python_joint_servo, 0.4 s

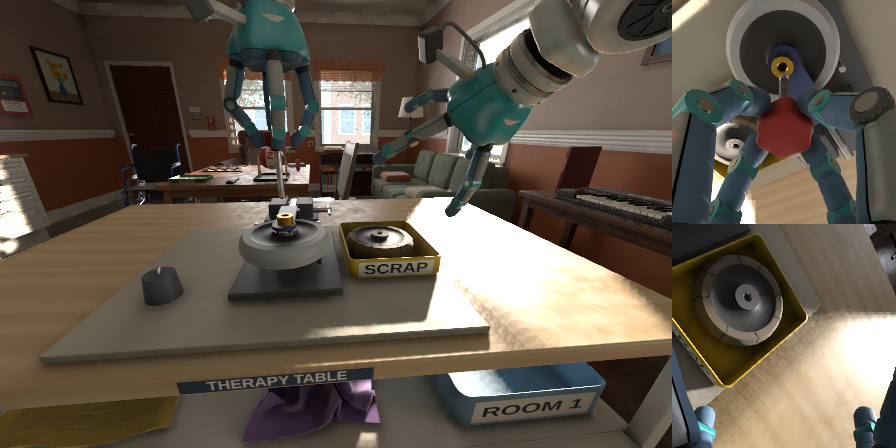R joints 71 67 -64 129 -137 65 -20, 513 -185 196, 75 24 -62, 31 -95 0, 126, tips 0 -82 118, 82 0 118, 0 82 118, -81 0 118. L joints 101 24 -72 67 -79 96 165, 501 19 223, -1 0 -100, -18 98 0, 27, tips 0 20 123, 20 0 123, 0 -21 122, -21 0 122. Torso joints 459. Camera 169 -12 232, 93 -12 -35, -13 -99 0
right.servo_j([1.236, 1.177, -1.118, 2.253, -2.398, 1.133, -0.346])
right.gripper.move(0.126)
right.move_thumb(0.000, -0.082, 0.118)
right.move_index(0.082, 0.000, 0.118)
right.move_middle(0.000, 0.082, 0.118)
right.move_ring(-0.081, 0.000, 0.118)
left.servo_j([1.766, 0.421, -1.260, 1.167, -1.386, 1.679, 2.875])
left.gripper.move(0.027)
left.move_thumb(0.000, 0.020, 0.123)
left.move_index(0.020, 0.000, 0.123)
left.move_middle(0.000, -0.021, 0.122)
left.move_ring(-0.021, 0.000, 0.122)
torso.move(0.459)

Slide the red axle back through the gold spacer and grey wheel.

right.servo_j([1.213, 1.285, -1.103, 2.141, -2.320, 0.970, -0.476])
right.move_middle(0.000, 0.082, 0.117)
left.servo_j([1.743, 0.409, -1.273, 1.171, -1.402, 1.653, 2.880])
left.gripper.move(0.012)
left.move_thumb(0.000, 0.005, 0.116)
left.move_index(-0.001, 0.004, 0.112)
left.move_middle(-0.002, -0.001, 0.111)
left.move_ring(0.001, 0.004, 0.110)
torso.move(0.461)
